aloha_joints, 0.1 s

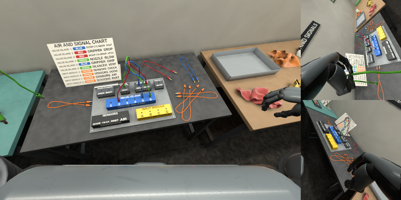R joints 55 141 -80 125 153 -44 -71, 332 -469 310, 0 -1 -100, 76 65 0, 24, tips 17 26 124, 25 67 125, 6 67 125, -14 68 121. L joints 78 143 -68 114 139 -65 -63, 382 529 513, 25 24 -94, -69 73 0, 0, tips 18 -37 108, 24 -53 109, 6 -45 63, -14 -43 57. Torso joints 773. Base. Head 0 57. Camera 120 0 714, 54 0 -84, 0 -100 0
[1.363, 2.491, -1.187, 1.985, 2.428, -1.131, -1.099, 0.00, 0.018, -0.037, 0.108, 0.024, -0.053, 0.109, 0.006, -0.045, 0.063, -0.014, -0.043, 0.057, 0.960, 2.459, -1.397, 2.187, 2.669, -0.759, -1.241, 0.25, 0.017, 0.026, 0.124, 0.025, 0.067, 0.125, 0.006, 0.067, 0.125, -0.014, 0.068, 0.121, 0.773, 0.000, 0.000, 0.000, -0.001, 0.999]

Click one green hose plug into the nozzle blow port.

[1.364, 2.493, -1.186, 1.986, 2.429, -1.132, -1.099, 0.00, 0.018, -0.044, 0.105, 0.024, -0.046, 0.106, 0.006, -0.045, 0.063, -0.013, -0.042, 0.056, 0.961, 2.460, -1.398, 2.187, 2.670, -0.760, -1.243, 0.26, 0.017, 0.026, 0.124, 0.025, 0.067, 0.125, 0.006, 0.067, 0.125, -0.015, 0.069, 0.121, 0.773, 0.000, 0.000, 0.000, 0.000, 0.999]
